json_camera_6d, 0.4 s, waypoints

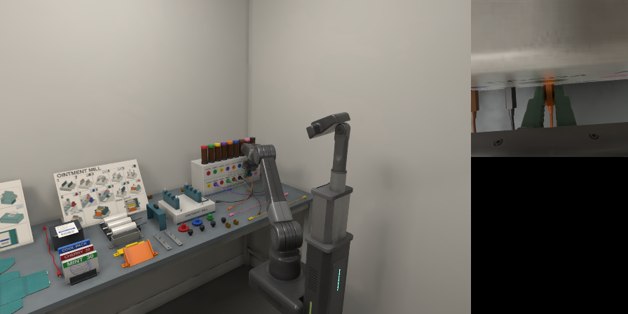R 77 128 2011, -26 78 57, 79 -17 59, 12. Base. Camera 732, -1 -96 -27
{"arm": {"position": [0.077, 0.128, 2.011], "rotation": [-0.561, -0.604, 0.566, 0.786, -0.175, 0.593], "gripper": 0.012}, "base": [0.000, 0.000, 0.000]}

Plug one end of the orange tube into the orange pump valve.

{"arm": {"position": [0.077, 0.128, 2.011], "rotation": [-0.558, -0.611, 0.562, 0.786, -0.172, 0.594], "gripper": 0.024}, "base": [0.000, 0.000, -0.001]}
